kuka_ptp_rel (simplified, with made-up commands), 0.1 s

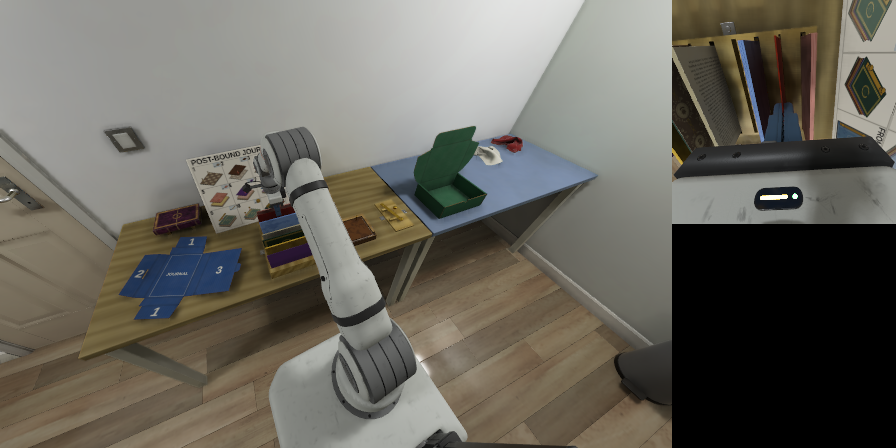R joints -2 49 78 0 54 96, 706 23 118, 0 0 -100, 100 -8 0, 1. Torso joints 506. Base. Camera -5 114 758, 61 -31 -73, -45 -89 0

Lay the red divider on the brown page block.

PTP_REL {A1 0.09, A2 -1.20, A3 -0.31, A4 0.00, A5 1.50, A6 -0.08}
GRIP(1.4)
